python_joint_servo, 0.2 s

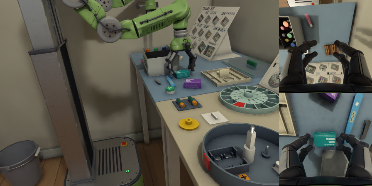R joints -6 -6 31 78 133 129 -44, 470 -162 838, -1 -1 -100, -100 -5 1, 79, tips 19 -48 147, 18 47 147, -18 48 147, -18 -47 147. L joints 15 -30 88 56 62 -150 -47, 440 290 995, 0 -1 -100, 8 100 -1, 45, tips 19 30 147, 18 -30 146, -18 -31 146, -18 31 147. Torso joints 777. Base. Camera 167 -1030 1147, 10 91 -41, 98 -16 -11
right.servo_j([-0.099, -0.102, 0.533, 1.360, 2.317, 2.255, -0.763])
right.gripper.move(0.079)
right.move_thumb(0.019, -0.048, 0.147)
right.move_index(0.018, 0.047, 0.147)
right.move_middle(-0.018, 0.048, 0.147)
right.move_ring(-0.018, -0.047, 0.147)
left.servo_j([0.256, -0.530, 1.534, 0.976, 1.086, -2.620, -0.828])
left.gripper.move(0.045)
left.move_thumb(0.019, 0.030, 0.147)
left.move_index(0.018, -0.030, 0.146)
left.move_middle(-0.018, -0.031, 0.146)
left.move_ring(-0.018, 0.031, 0.147)
torso.move(0.777)
base.move(0.000, 0.000, 0.000)

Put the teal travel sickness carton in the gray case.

right.servo_j([-0.097, -0.098, 0.507, 1.360, 2.347, 2.210, -0.733])
right.gripper.move(0.080)
right.move_index(0.018, 0.048, 0.147)
right.move_ring(-0.018, -0.048, 0.147)
left.servo_j([0.257, -0.531, 1.535, 0.977, 1.086, -2.620, -0.828])
left.move_thumb(0.019, 0.031, 0.147)
